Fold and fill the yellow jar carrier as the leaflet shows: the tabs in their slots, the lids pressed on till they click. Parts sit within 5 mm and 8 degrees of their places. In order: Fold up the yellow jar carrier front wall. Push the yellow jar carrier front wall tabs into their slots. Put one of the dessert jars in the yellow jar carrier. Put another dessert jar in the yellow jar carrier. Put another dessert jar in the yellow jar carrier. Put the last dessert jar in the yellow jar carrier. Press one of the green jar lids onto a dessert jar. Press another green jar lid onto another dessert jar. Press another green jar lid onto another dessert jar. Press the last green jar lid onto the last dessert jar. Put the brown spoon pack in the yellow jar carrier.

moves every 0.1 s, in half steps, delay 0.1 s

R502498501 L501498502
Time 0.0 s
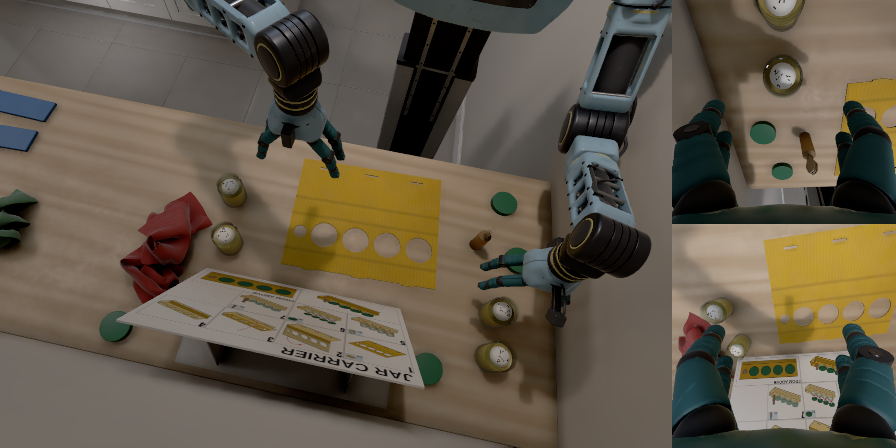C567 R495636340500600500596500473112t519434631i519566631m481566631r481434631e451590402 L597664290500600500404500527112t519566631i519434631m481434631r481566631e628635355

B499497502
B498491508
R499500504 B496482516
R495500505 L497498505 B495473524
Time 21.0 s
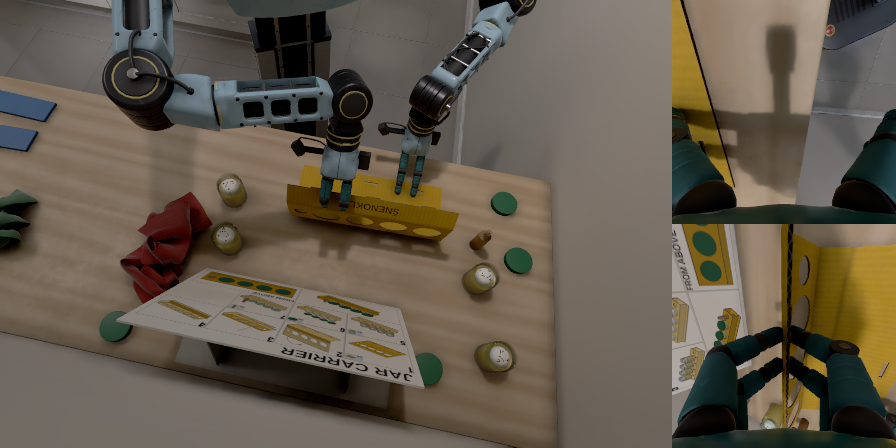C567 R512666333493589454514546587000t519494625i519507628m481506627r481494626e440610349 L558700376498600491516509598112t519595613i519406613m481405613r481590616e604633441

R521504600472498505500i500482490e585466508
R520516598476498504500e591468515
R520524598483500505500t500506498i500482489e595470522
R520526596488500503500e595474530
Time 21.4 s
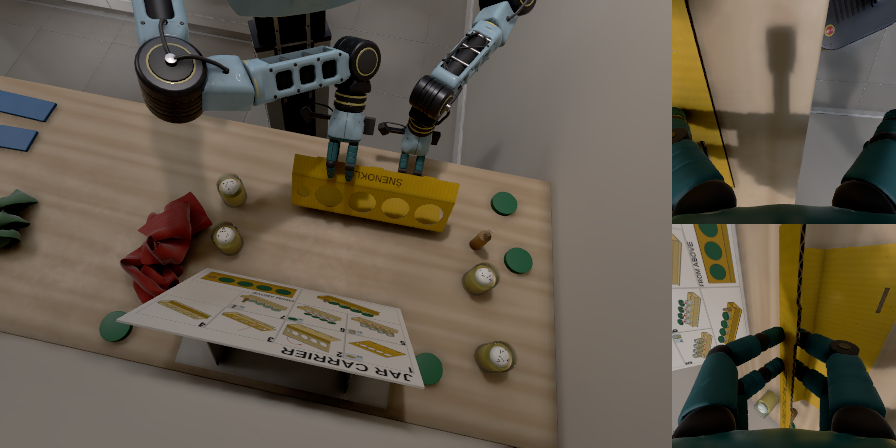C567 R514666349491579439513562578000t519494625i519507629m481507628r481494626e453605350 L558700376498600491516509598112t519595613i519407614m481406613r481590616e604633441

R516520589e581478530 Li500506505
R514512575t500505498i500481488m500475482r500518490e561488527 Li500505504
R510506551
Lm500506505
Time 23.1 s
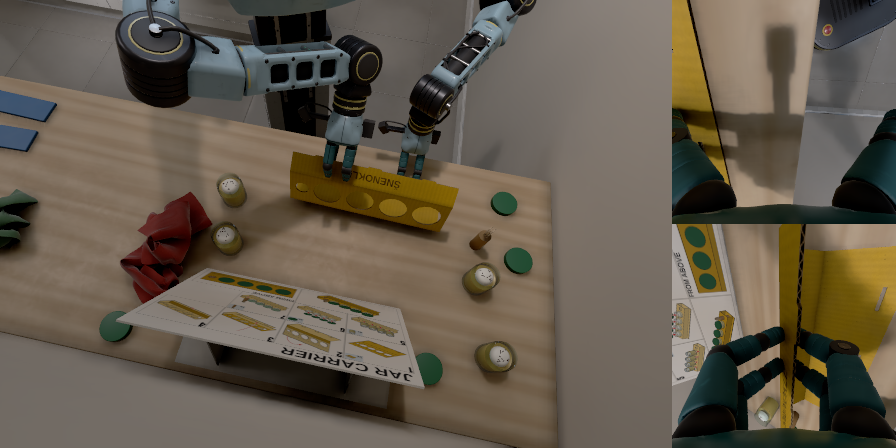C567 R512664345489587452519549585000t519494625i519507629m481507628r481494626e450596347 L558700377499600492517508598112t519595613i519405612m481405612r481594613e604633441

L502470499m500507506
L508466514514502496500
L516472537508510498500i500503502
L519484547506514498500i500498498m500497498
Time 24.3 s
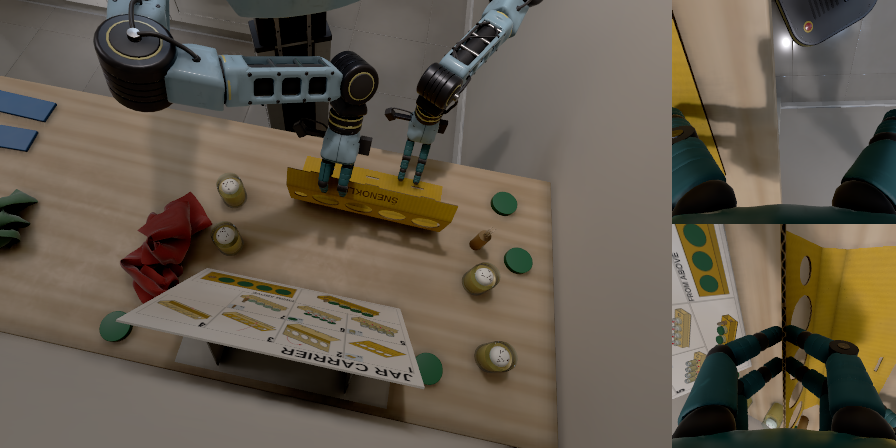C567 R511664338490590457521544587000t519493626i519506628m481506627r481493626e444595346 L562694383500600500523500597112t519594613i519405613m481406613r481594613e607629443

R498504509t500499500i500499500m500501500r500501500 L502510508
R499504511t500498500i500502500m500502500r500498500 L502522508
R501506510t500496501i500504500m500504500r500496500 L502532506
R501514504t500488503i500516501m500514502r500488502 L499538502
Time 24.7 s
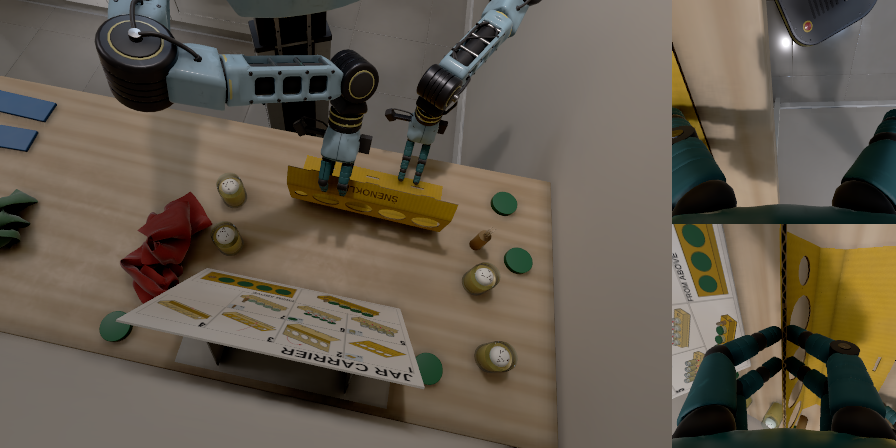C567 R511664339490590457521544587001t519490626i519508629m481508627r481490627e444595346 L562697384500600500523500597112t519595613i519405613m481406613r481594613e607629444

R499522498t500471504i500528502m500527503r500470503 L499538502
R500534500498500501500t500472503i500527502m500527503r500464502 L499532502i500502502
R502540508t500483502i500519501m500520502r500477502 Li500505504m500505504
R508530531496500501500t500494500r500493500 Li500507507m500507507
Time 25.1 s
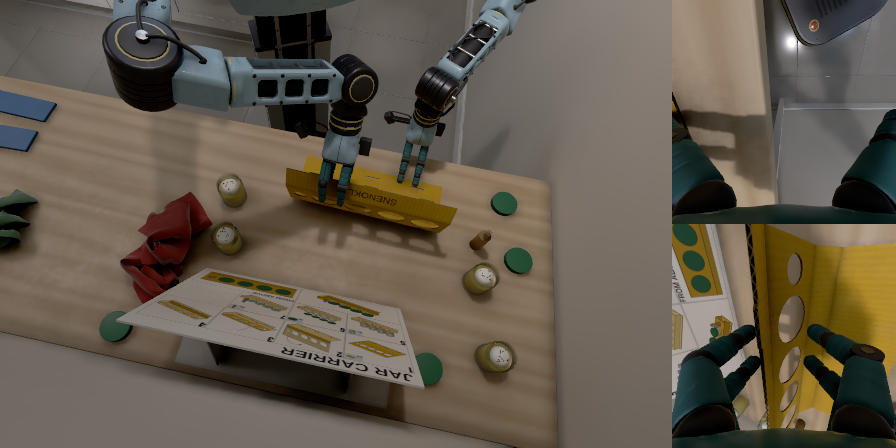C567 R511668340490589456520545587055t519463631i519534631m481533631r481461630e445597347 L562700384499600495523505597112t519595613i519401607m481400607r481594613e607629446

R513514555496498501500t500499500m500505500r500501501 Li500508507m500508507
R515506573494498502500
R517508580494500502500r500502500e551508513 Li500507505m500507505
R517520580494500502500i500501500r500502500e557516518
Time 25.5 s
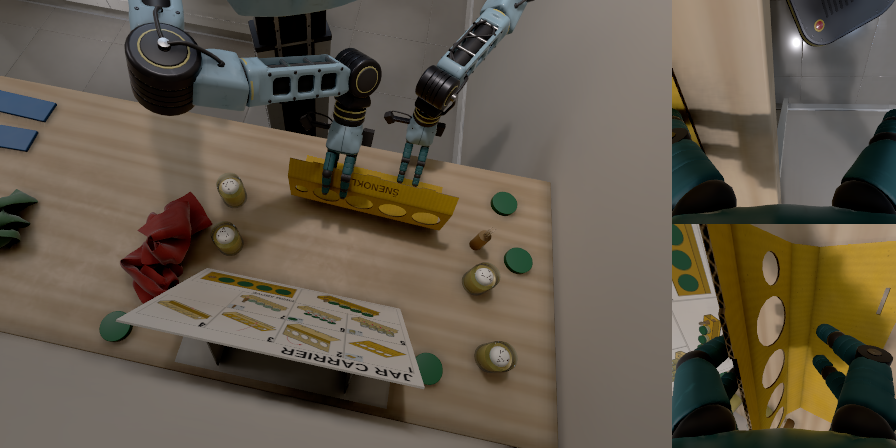C567 R513671349489588454520548586064t519459631i519540631m481540631r481458631e450600348 L562700383498600493523508597112t519595613i519405612m481405612r481594613e607629446

R516528576 Li500505504m500505504
R514534569500500500500
R512536561506500498500r500502500
R511534549514500496500r500503500
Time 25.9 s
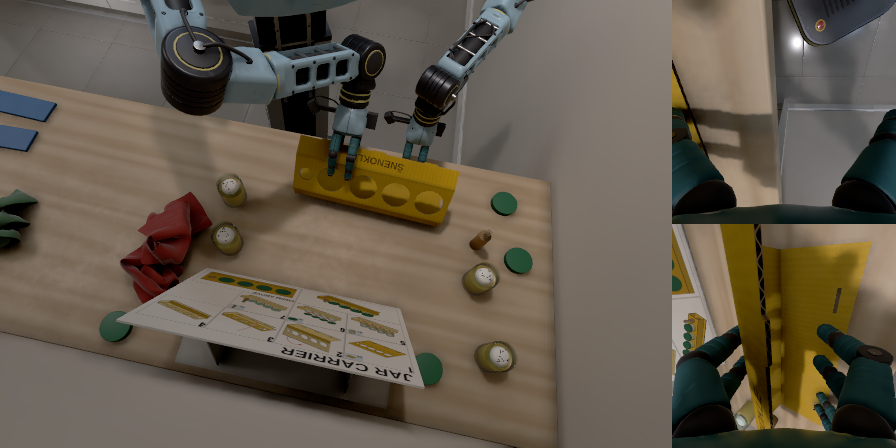C567 R516675361489587452520549585065t519459631i519540631m481540631r481457631e459603351 L562700383498600492523508597112t519595613i519405613m481406613r481594613e607629446

R508530539521500494500r500505500
R505524528525500493500
R504518522529500494500r500507500
R502512514529500494500
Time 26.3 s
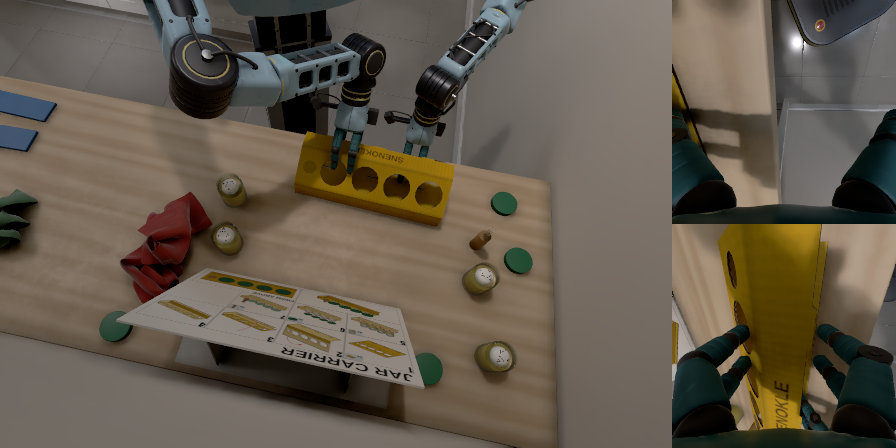C567 R518680368491592461521540589064t519460631i519540631m481540631r481457631e460607352 L562700383498600492523508597112t519594613i519405612m481405612r481594613e607629446

R503506510529500494500r500507501
R501502504521500494500r500507501 L502510508
L502500508
L502486508
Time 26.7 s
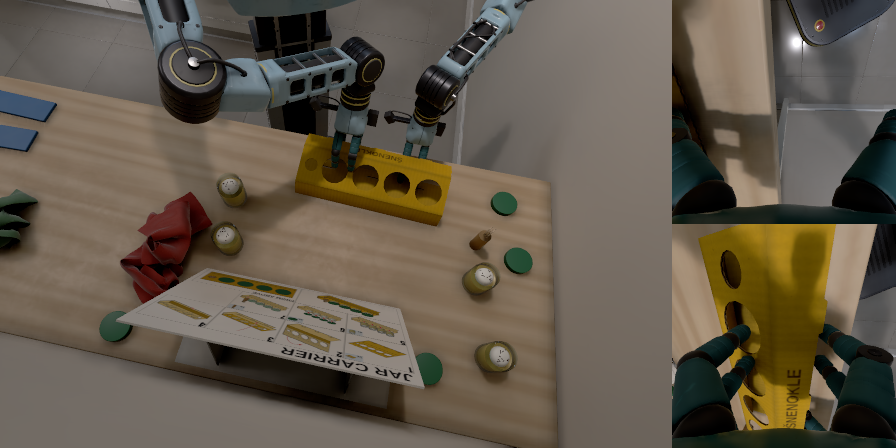C567 R519681370494596474522526594064t519460631i519540631m481540631r481460631e456609351 L562699383498600493523507597112t519595613i519405612m481405612r481594613e607629446

R498502501 L500476508i500505504
L500478506
Rr500504501
Li500498499
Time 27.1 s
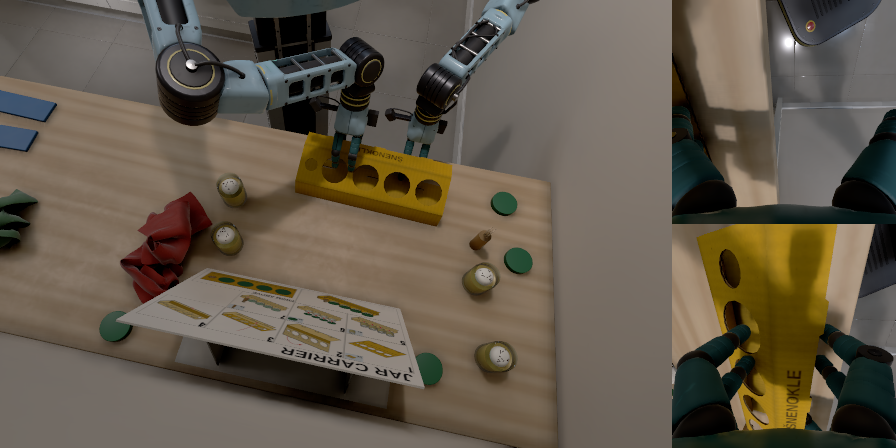C567 R519681370495597475522525594064t519460631i519540631m481540631r481459631e455609351 L562696384500600499523501597112t519595613i519410616m481410616r481594613e607629445

Li500496497m500498498
Lm500497497
Li500498498m500496497
L501506502m500495496
Rr500507500 L503518503500502500500m500495496
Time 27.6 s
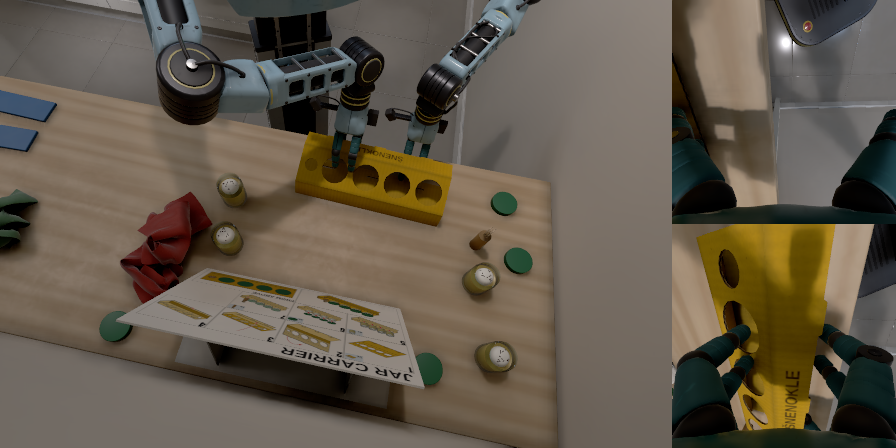C567 R519681371495597475522526594064t519460631i519540631m481540631r481458631e455609351 L562696384500600500523500597112t519595613i519406614m481410616r481594613e607629444

L503530505500504500500m500496497
L502536506
R498502499502500501500 L502534506
R497502497502502501500r500504500 L501528504m500502502
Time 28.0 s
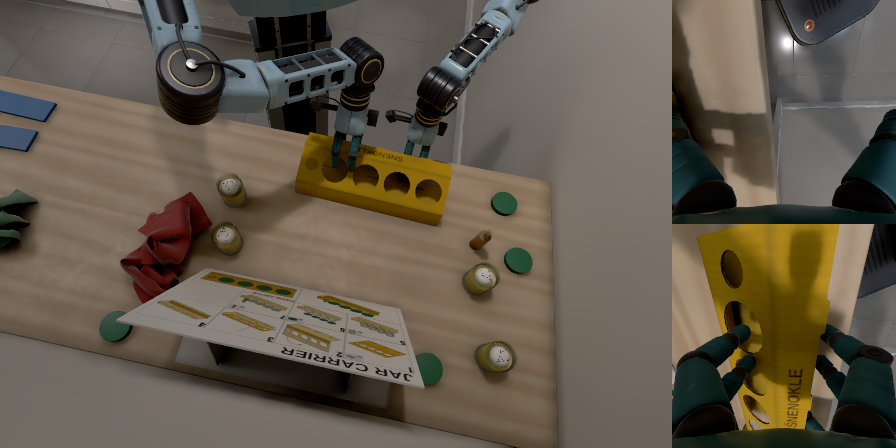C567 R519681371495597475522525594064t519460631i519540631m481540631r481461631e455609351 L563699384499600498524502597112t519595613i519403611m481402610r481594613e607629445

R498502492502504501500 Li500504504m500504504
R497504490 Li500506506m500505505
R497504488 Li500507506m500506506
R495504489r500503500 Li500507507m500507506
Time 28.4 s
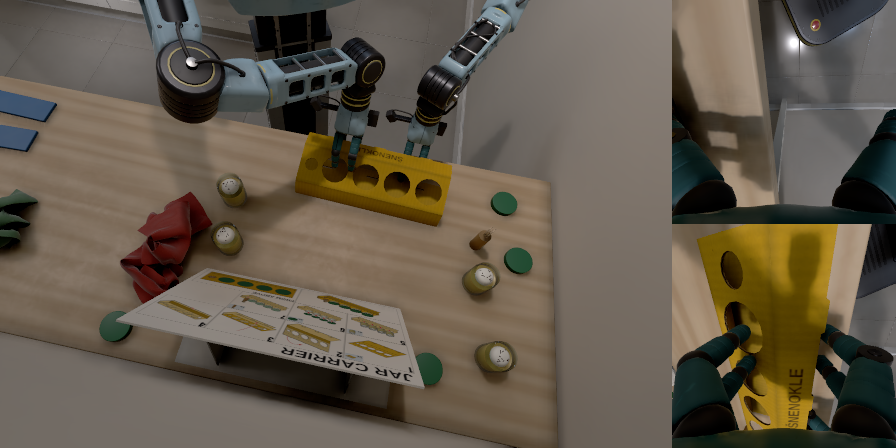C567 R519681370494597476523525594064t519460631i519540631m481540631r481461631e455609351 L563700384498600494525506597112t519595613i519402609m481402609r481594613e608628447

R494504487r500501501 Li500507507m500507506
R494504487 Li500507506m500507506
R497506488r500499501 Li500508507m500507506
R497506488r500498501 Li500509507m500508506
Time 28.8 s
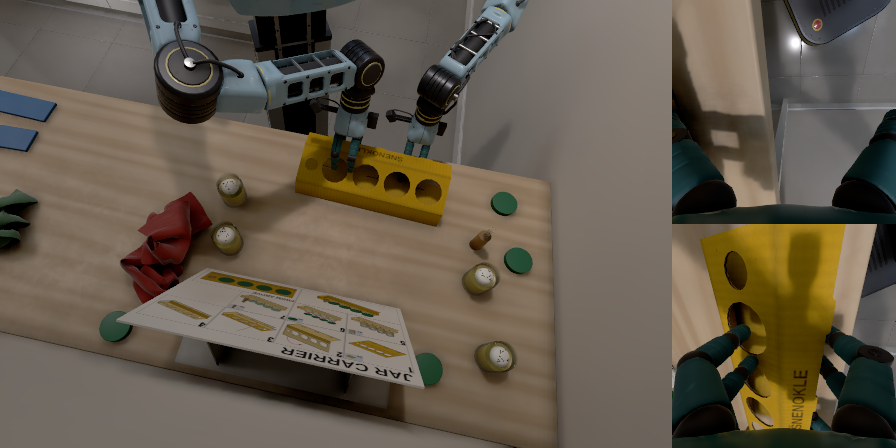C567 R518681369494597476524525594065t519460631i519541631m481540631r481463631e455609351 L563700384498600493525507597112t519595613i519403610m481403610r481594613e608628447

Rr500497501 L499514504
L500504506i500508506
Ri500499500r500497500 L502494508m500506505
R497504495r500497500 L502482508m500505504
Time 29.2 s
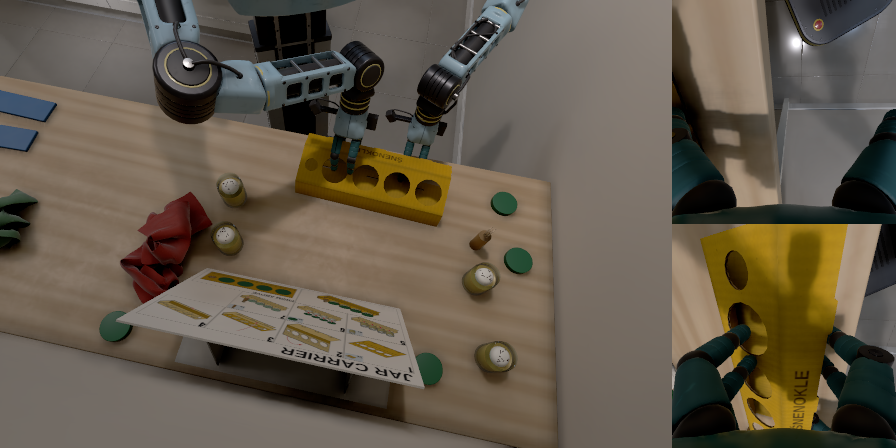C567 R518681369494597476524525594065t519460631i519541631m481541631r481461631e454609351 L562699383498600493524507597112t519595613i519407614m481406613r481594613e608628447

Ri500498500 L500478508m500504503e501498481
Li500503502m500503502
Ri500499500 Li500499500
Li500495497m500498498
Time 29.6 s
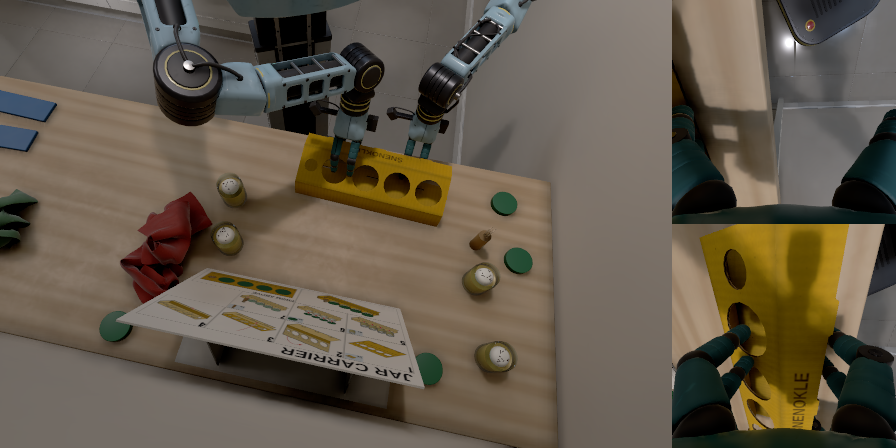C567 R518681368494597476524525594064t519460631i519540631m481541631r481458631e454609351 L563696384499600498525502597112t519595613i519412618m481411617r481594613e608627445

Rr500501501 L498498501i500495496m500495496
hold
Rr500502501 L498500501498500501500i500498498m500495496
L497506495490500503500
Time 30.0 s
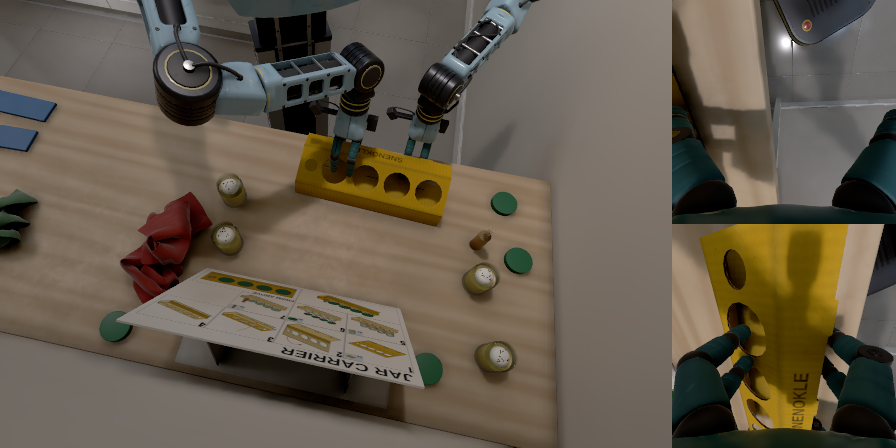C567 R518681368494597476524525594064t519460631i519540631m481541631r481458631e454609351 L563696384500600500525500597112t519595613i519407614m481409615r481594613e608627444

L495512489483500505500i500499499
Rr500503500 L494522485474500505500
L494530487472500505500
L495536491
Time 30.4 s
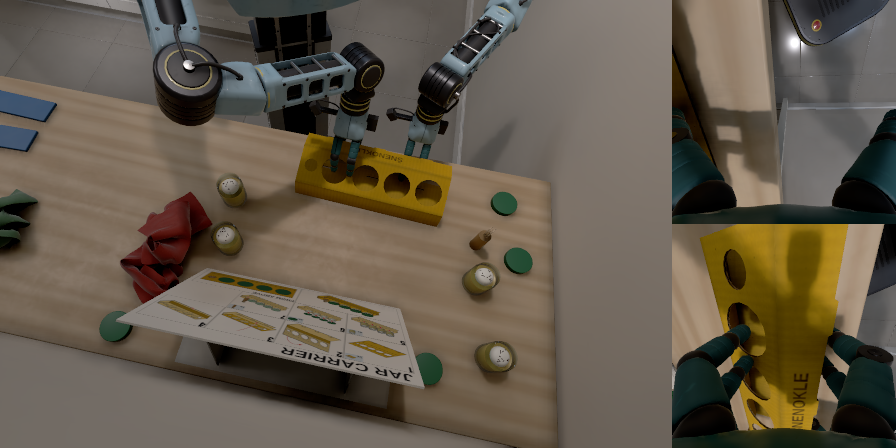C567 R518681368494597476524525594064t519460631i519540631m481541631r481458631e454609351 L562698383498600492525508597112t519595613i519406613m481406613r481594613e609627446

L497536497
Rr500503501 L498534499496500501500
L499534502
R499498496r500504501 L500530500
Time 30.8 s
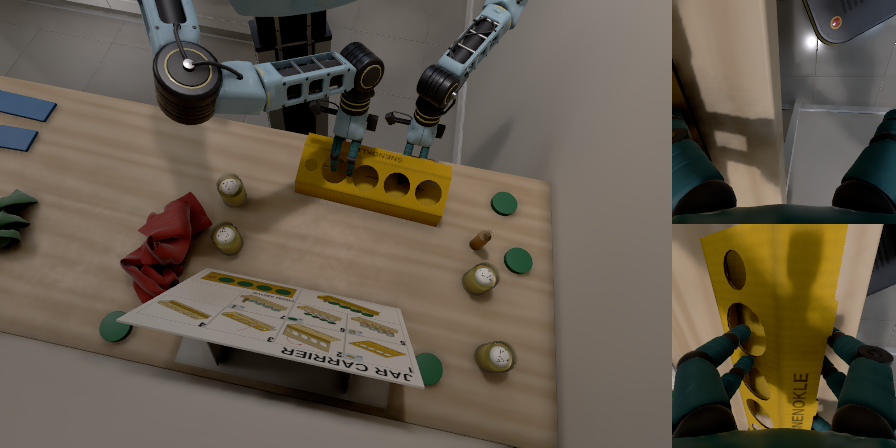C567 R518681368494597476524525594064t519460631i519540631m481541631r481458631e454609351 L562703381496598481524519595112t519595613i519404612m481405612r481595613e608627449

R498492494r500505500 Lm500502502
R499486496r500506500 Li500504503m500503503
R500482500502500499500 L500518500i500504504m500504504
R500478508506500498500r500507500 Li500505505m500505505
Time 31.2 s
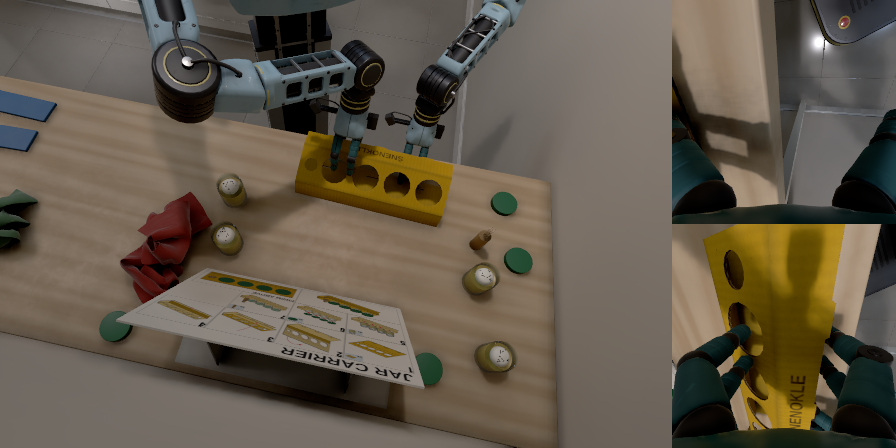C567 R518680368494597476524525594064t519460631i519540631m481541631r481457631e454609351 L562704381494597477524524594112t519595613i519403610m481403610r481595613e609626451

R502476514510500497500 Li500505505m500506505
R502476516519500495500r500507500 Li500506506
R504476515527500493500 Li500508507m500507507
R503478512537500492500r500506500 Lm500507506
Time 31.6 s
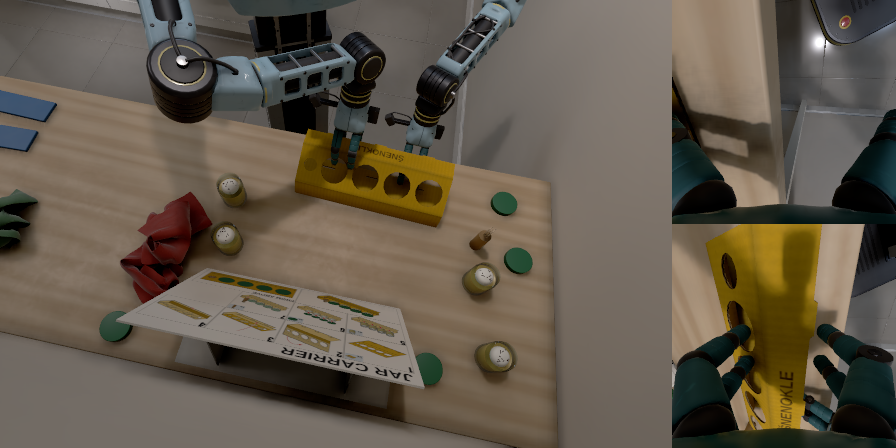C567 R519676371495598480524520595064t519460631i519540631m481540631r481459631e453608350 L562704381494597477524524594112t519595613i519402610m481403610r481595613e609626451

R502480506541500491500 Li500508507m500508507
R500482500542500489500 Li500508507m500508507
R499484496541500489500 Li500508507m500508507
R499490496529500492500 Li500509507m500508507
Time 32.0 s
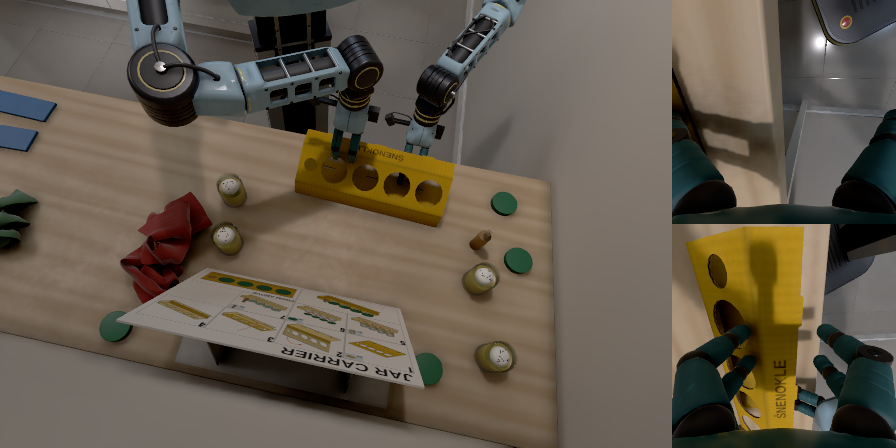C567 R519673373500600502525498597064t519460631i519540631m481540631r481461631e447609349 L562704381494597476524524594112t519595613i519404611m481404611r481595613e609626451

R499494496r500504499 Lm500509507
Rr500503499
hold
Rr500502500 Li500508506m500508506
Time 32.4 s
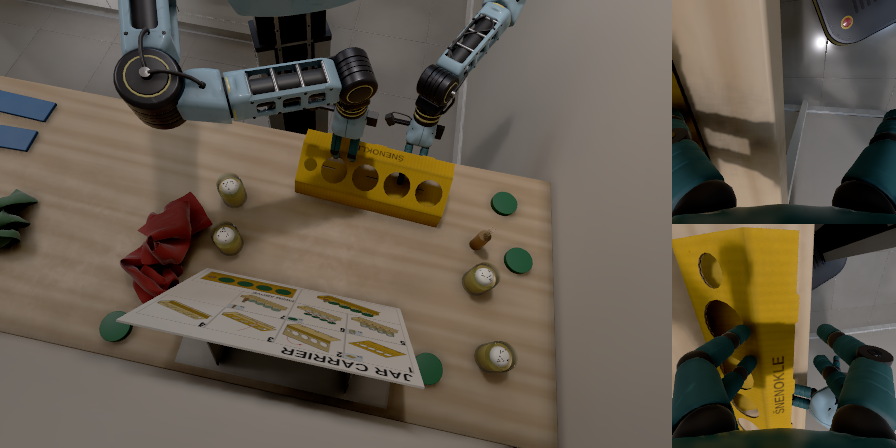C567 R519671373504599515525485596064t519460631i519540631m481540631r481462631e443611349 L562704380494597476524525594112t519595613i519405613m481405613r481595613e609626451

Rr500501500
Ri500485500m500485500
Ri500488501m500488501
Ri500484499m500484499
Ri500485498m500485498
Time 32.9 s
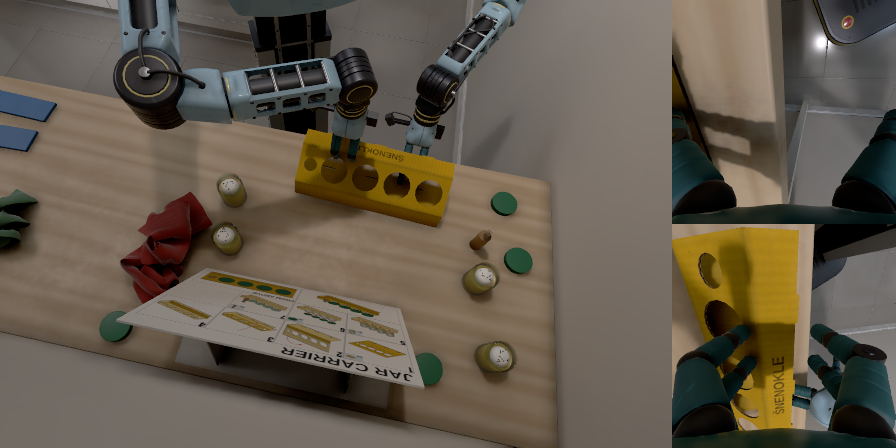C567 R519671372504599515525485596055t519460631i519531632m481531631r481462631e443611349 L562704380494597476524525594112t519595613i519406613m481406613r481595613e609626451

Ri500485498m500485498
Ri500486498m500487498
Ri500487498m500487498
Ri500487497m500488497 Lm500507505
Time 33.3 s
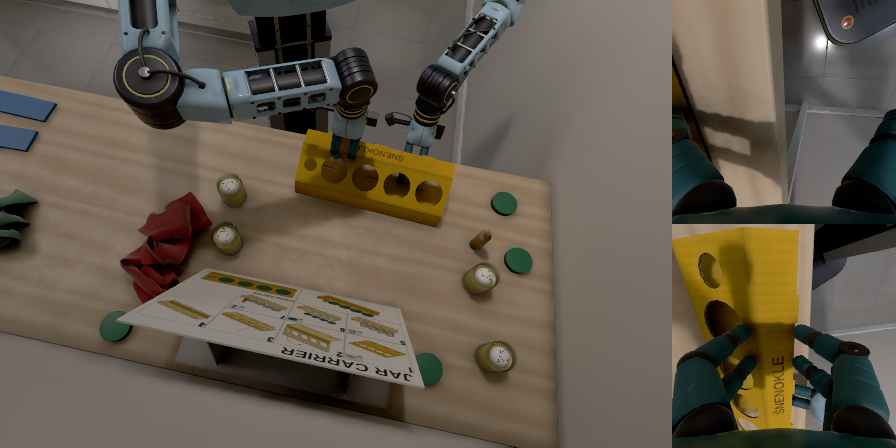C567 R519671372504599515525485596039t519460631i519515630m481515630r481462631e443611349 L562704380494597476524525594112t519595613i519406613m481406613r481595613e609626451

Rm500490497 Li500507505
hold
hold
R501506502488500503500m500498500
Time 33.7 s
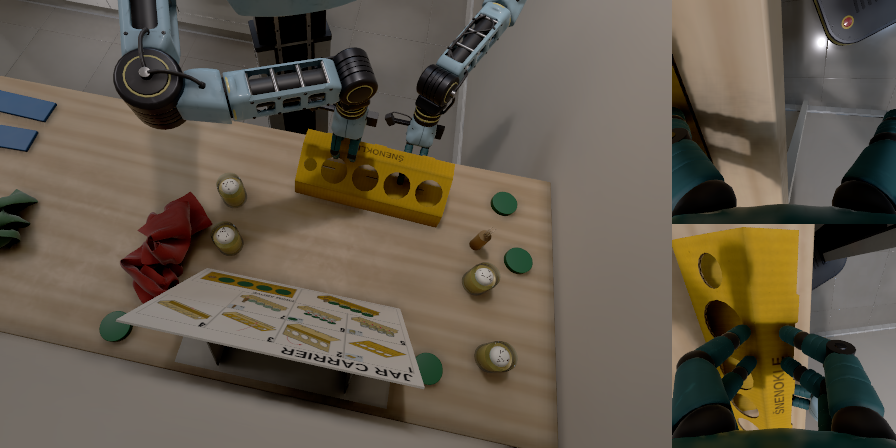C567 R519671372504599515525485596027t519460631i519503627m481503627r481462631e443611349 L562703380494597476524525594112t519595613i519406613m481406613r481595613e609626451

R501510502475500507500 Li500506505m500506505
R501510502469500508500
R500508500471500506500
R499508498472500505500i500499500
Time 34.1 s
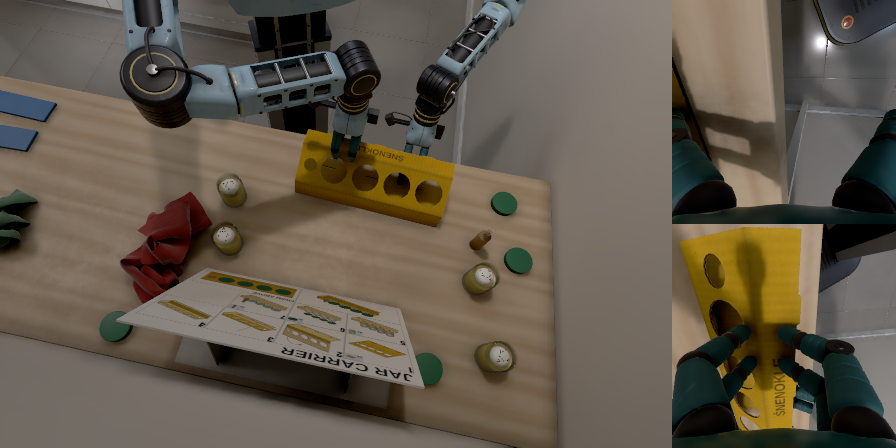C567 R519672373501600504525496597026t519460631i519502627m481501627r481462631e446609349 L562704380494597476524525594112t519595613i519405612m481405612r481595613e609626451

R497510497475500507500
R497514495469500508500
R497516490463500510500i500499500
R497520488461500510500 Li500508507
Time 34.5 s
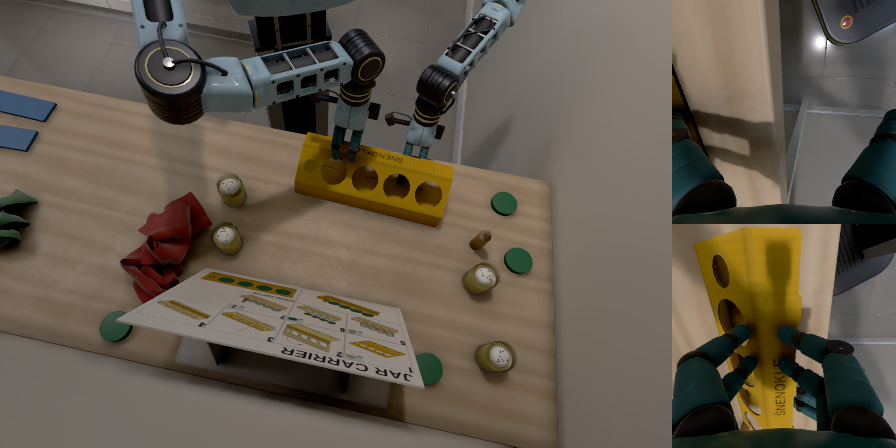C567 R519673372497599488525513596025t519460631i519501627m481501627r481463631e451608350 L562704380494597476524525594112t519594613i519405612m481405612r481595613e609626451

R496522486463500510500 Lm500508507
R496526486467500507500m500501500 Li500509507m500509507
R496530485471500506500
R496534485475500507500 Li500510508
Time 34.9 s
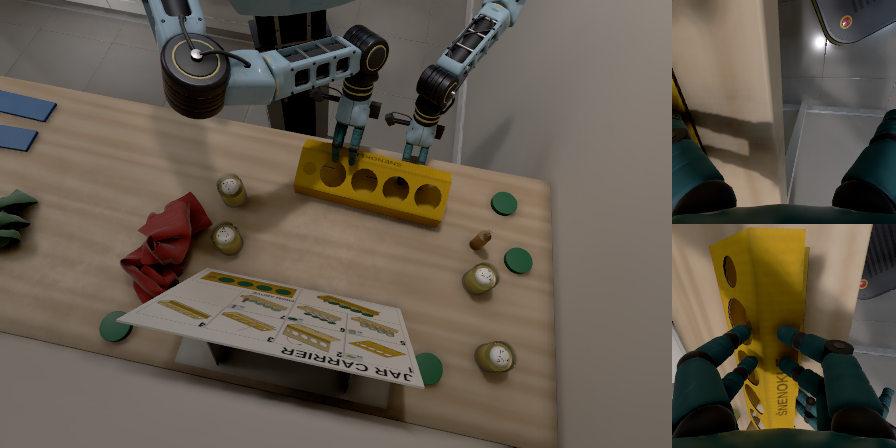C567 R519676370491594467523534591025t519460631i519501627m481502627r481463631e459607352 L562704381494597476524524594112t519594613i519404611m481404611r481595613e609626451

R495534483479500506500m500499500 Lm500509507
R496528485481500505500 Lm500509507
R496522486485500504500
Ri500501500
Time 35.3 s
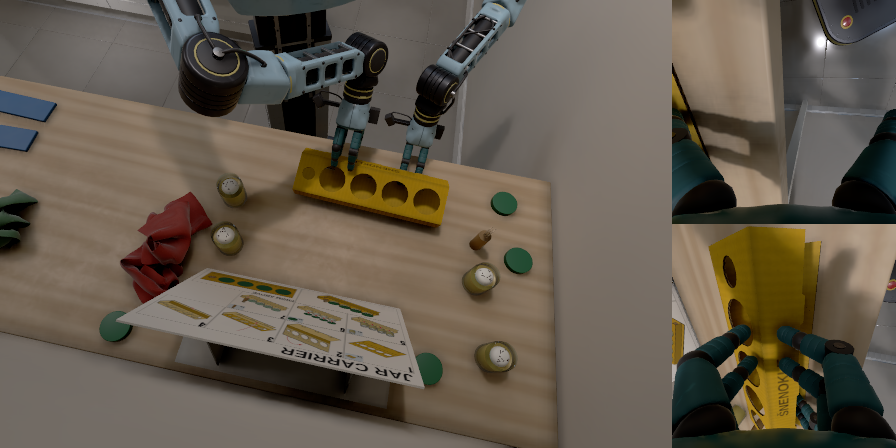C567 R518681369488588454522547585025t519460631i519501627m481502627r481463631e464608354 L562704380494597476524525594112t519594613i519405612m481405612r481595613e609626451

R498508492498500501500
R499502496512500497500m500498500 Li500510508
R500496500523502494500i500501501m500498501
R501492504535502491500e459490480
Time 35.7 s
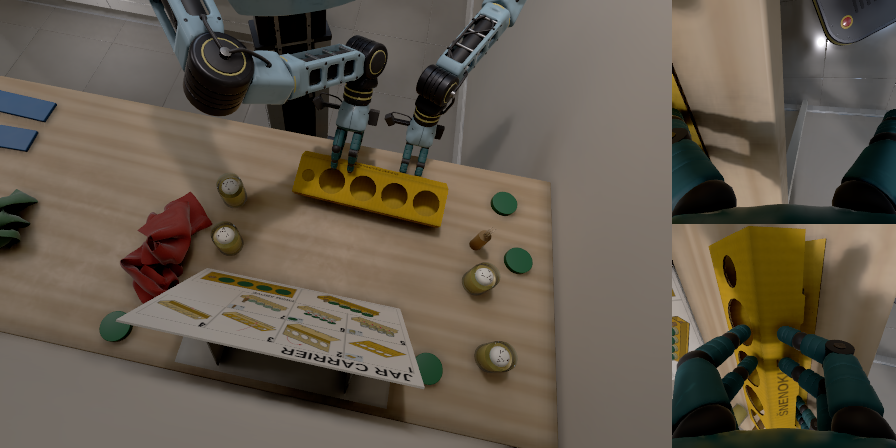C567 R518682368488587452521549584025t519460631i519501626m481501626r481463631e465609355 L562704380494597476524525594112t519594613i519405612m481405612r481595613e609626451

R500490506539500490500e456494481 Lm500510507
R502490506533500491500i500499500m500502501
R501492504525500493500m500504501
R501496502515500496500m500505500 Lm500509507
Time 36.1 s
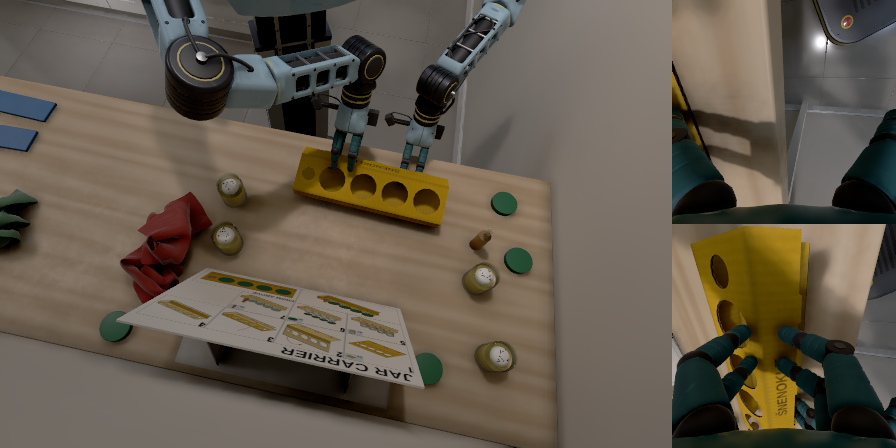C567 R518681370493595470524531592026t519460631i519502627m481500627r481463631e458608352 L562704380494597476524525594112t519594613i519405613m481406613r481595613e609626451

Rm500506500
Rm500503500
Ri500500499m500499500
Rm500497500
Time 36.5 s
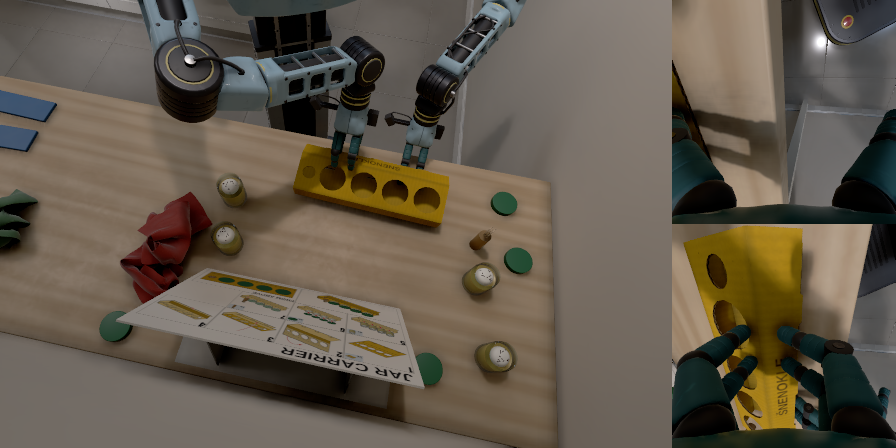C567 R519680370494597475524525594025t519460631i519501627m481505627r481463631e455608351 L562704380494597476524525594112t519594613i519406613m481406613r481595613e609626451

hold
hold
Rm500497499 L501502504t500492506i500513509m500513509r500492506
Ri500500501m500496499 L501484502t500487509i500515510m500515510r500486509
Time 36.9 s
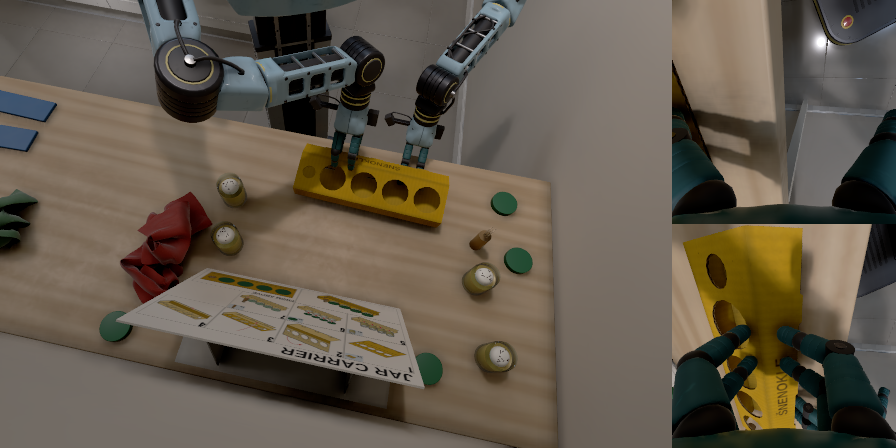C567 R519680370494597475524525594025t519460631i519501626m481503627r481463631e455608351 L562703380494597476524525594112t519594613i519406613m481406613r481594613e609626451

Rm500495498 L502474506i500514509m500514509r500487509
R498500501502500501500m500495498 L502470516515500496500t500489506i500513508m500513508r500487508
R497500503504500501500m500497499 L503462534525500493500t500490506i500513508m500513508r500489507
R497502503506498498500m500501500 L502452547535498491500t500490507i500512508m500512508r500489507
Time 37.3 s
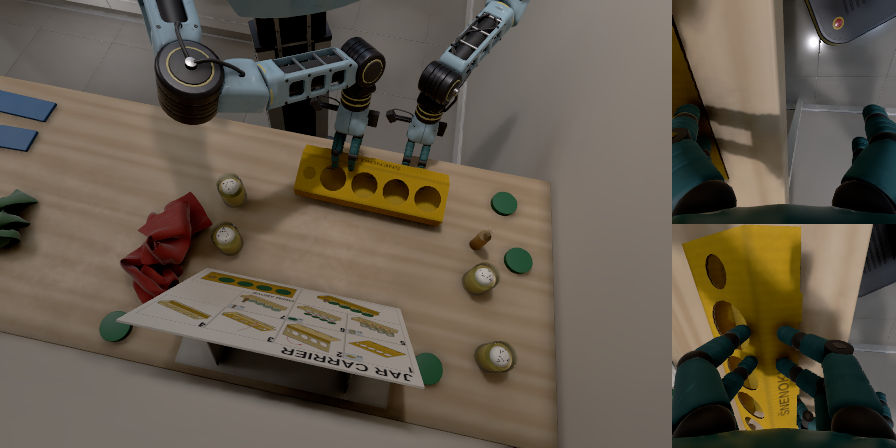C567 R519680370494597476524525594025t519460631i519501627m481498626r481463631e455608351 L562699381495598482524519595112t519579623i519418621m481418621r481579623e609625450

R497504503512498497500 L504438545542498489500t500488507i500512508m500512508r500487507
R496504501517498495500m500503501 L504424530542500489500t500488504i500512506m500512506r500488504
R498504501521500494500 L513406509537500492500t500493502i500511504m500511504r500495502
R498504501523500494500m500502501 L520392488529500494500t500496500i500505502m500505502r500496501
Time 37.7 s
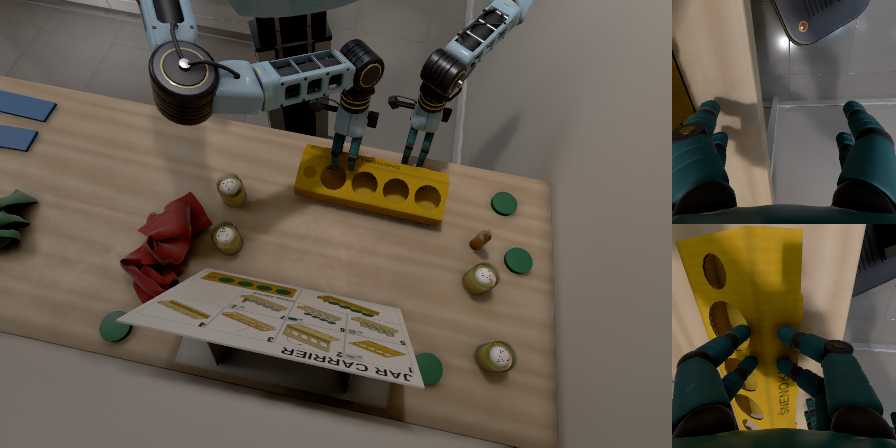C567 R519680370496598483523518596025t519460631i519501627m481500626r481463630e453608350 L563688388501600503524497597112t519564631i519432630m481432630r481565630e610624446

R498504501523500494500 L519398464519500495500t500499500i500503501m500503501
R498504501521500494500 L509416442i500502500m500502500e490498424
R498504501517500495500 L493446413504500499500i500502500m500502500e482500410
R498504501514500496500 L479472390496500501500r500499500e475496399
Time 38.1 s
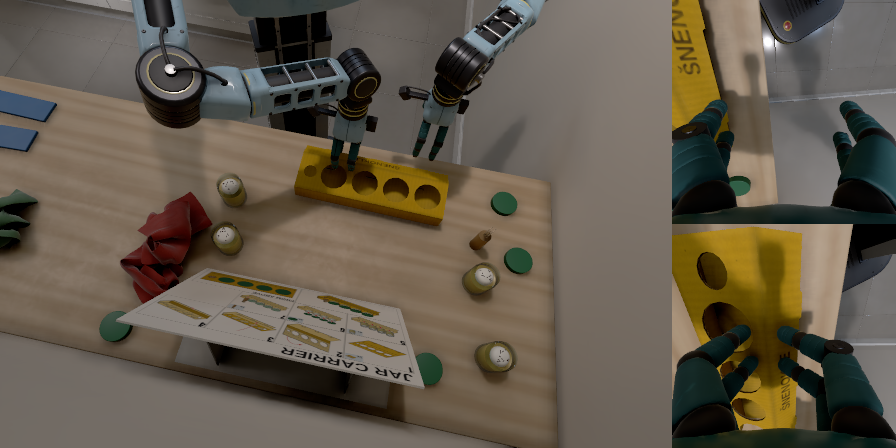C567 R519680371499600495524505597025t519460631i519501627m481501627r481464630e449610350 L566673381503599513523486596109t519563631i519437631m481437631r481563631e610624437

R498504501510500497500 L469494378490500503500e464502398
L459508377486502502500
L447524386482502503500
L436538401478500504500
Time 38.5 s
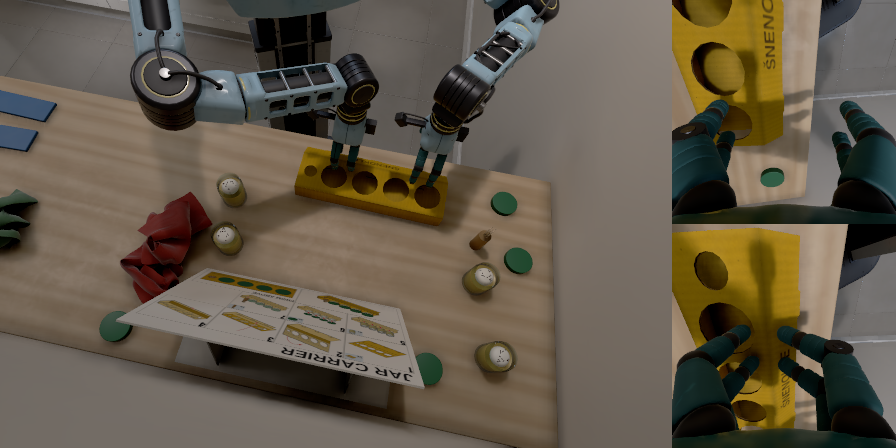C567 R519681371500600499524501597025t519460631i519501627m481501627r481465630e447611349 L561672361502600510524490597109t519563631i519438631m481438631r481562631e604624420

L437544428478500504500
L447540450480500503500
L466526472
hold
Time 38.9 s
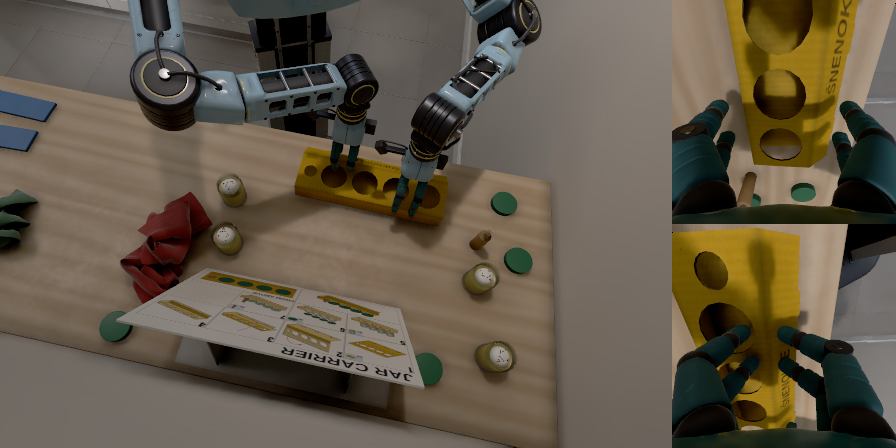C567 R519681371500600499524500597025t519460631i519501627m481501627r481465630e447611349 L552679348500600500524500597109t519562631i519438631m481438631r481562631e596629411

hold
hold
L499500502498500501500
hold
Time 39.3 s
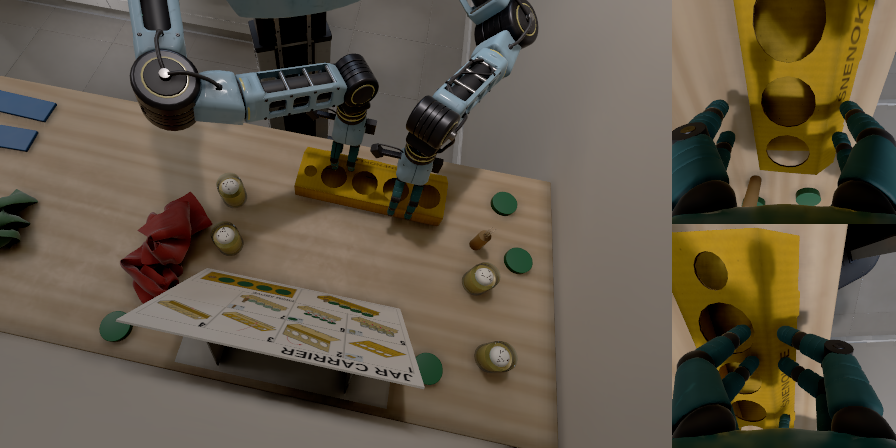C567 R519681371500600499524500597025t519460631i519501627m481501627r481464630e447611349 L550680347499600497524503597109t519562631i519438631m481438631r481562631e595630411

hold
L500514508500498500500
L504530515
L505538519496498501500
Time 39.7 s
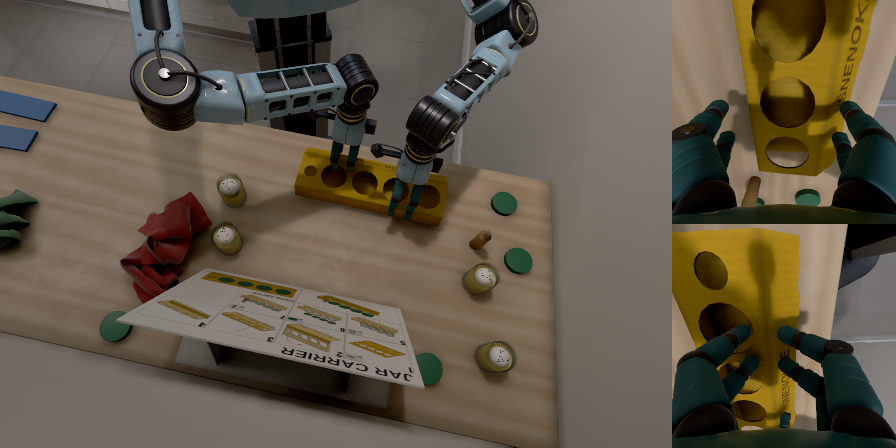C567 R519681371500600499524500597025t519460631i519501627m481501627r481465630e447611349 L550681348499600497524503597109t519562631i519438631m481438631r481562631e595630411

L504536515494498502500
L501524510494498502500
hold
R498498501
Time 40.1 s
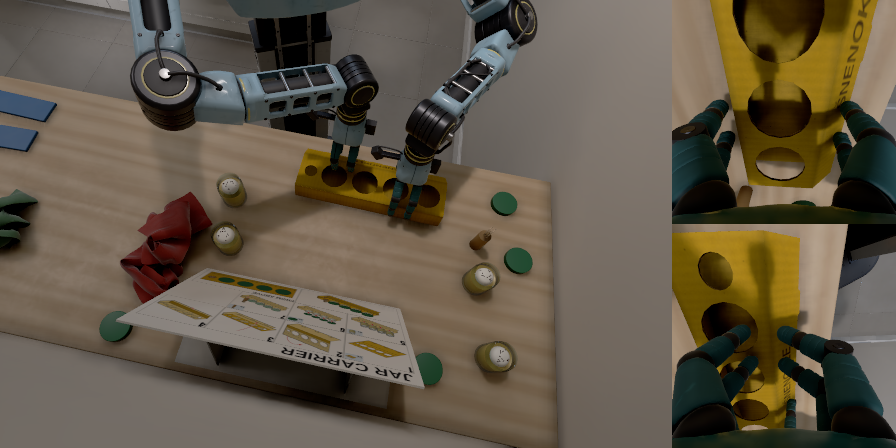C567 R519681371500600500524500597025t519460631i519501627m481501627r481463631e447611350 L551686350499600495522505597109t519563631i519438631m481438631r481563631e596631415

hold
hold
Lt500484501r500492501
Lt500483501r500491501
hold
